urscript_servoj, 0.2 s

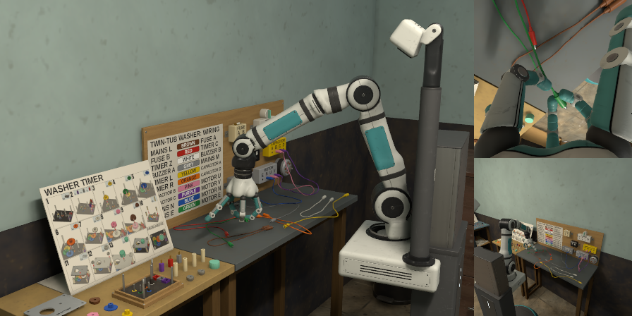R joints -16 10 111 -2 56 -137, 525 123 85, 5 -2 -100, -90 43 -6, 20, tips 0 -17 132, 113 -37 129, 11 14 133, -12 15 133, -112 -36 130. Torso joints 528. Base. Camera -268 1811 721, 42 -88 -22, -90 -43 0
servoj([-0.2738, 0.1827, 1.9381, -0.0393, 0.9746, -2.3974])
rq_move(222)
set_thumb([0.000, -0.017, 0.132])
set_index([0.113, -0.037, 0.129])
set_middle([0.011, 0.014, 0.133])
set_ring([-0.012, 0.015, 0.133])
set_little([-0.112, -0.036, 0.130])
set_torso([0.528])
set_base([0.000, 0.000, 0.0000])

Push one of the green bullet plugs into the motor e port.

servoj([-0.2736, 0.1142, 1.9173, -0.0086, 1.1031, -2.2197])
rq_move(246)
set_index([0.112, -0.037, 0.129])
set_middle([0.004, 0.013, 0.130])
set_ring([-0.004, 0.013, 0.130])
set_little([-0.112, -0.036, 0.129])
set_base([0.000, 0.000, 0.0002])
